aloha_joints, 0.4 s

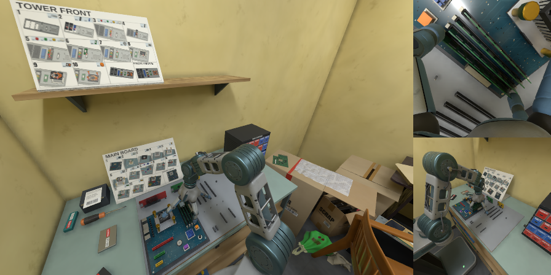R joints 73 -86 22 108 -11 48 20, 466 -27 62, -1 13 -99, 100 2 -1, 130, tips 0 -75 158, 126 0 136, 0 74 158, -126 0 136. Torso joints 590. Base. Camera 19 118 739, 76 -44 -48, -50 -87 0
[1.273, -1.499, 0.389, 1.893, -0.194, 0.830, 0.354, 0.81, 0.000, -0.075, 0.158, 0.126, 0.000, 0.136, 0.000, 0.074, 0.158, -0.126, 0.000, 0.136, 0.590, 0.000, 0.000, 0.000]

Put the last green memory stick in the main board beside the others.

[1.272, -1.499, 0.389, 1.892, -0.194, 0.830, 0.353, 0.92, 0.000, -0.083, 0.158, 0.126, 0.000, 0.136, 0.000, 0.085, 0.157, -0.125, 0.000, 0.136, 0.590, 0.000, 0.000, 0.000]
